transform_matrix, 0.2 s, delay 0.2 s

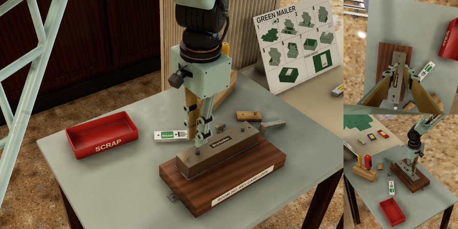R 669 392 149, 2 1 -100, -3 100 1, 22. Base. Camera 241 -161 778, 42 66 -63, 84 -54 0
matrix: -0.999 -0.031 0.021 0.669 -0.030 1.000 0.007 0.392 -0.021 0.006 -1.000 0.149; gripper: 0.022
base: 0.000 0.000 0.000

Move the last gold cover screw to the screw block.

matrix: -1.000 -0.031 0.001 0.629 -0.031 1.000 -0.001 0.379 -0.001 -0.001 -1.000 0.117
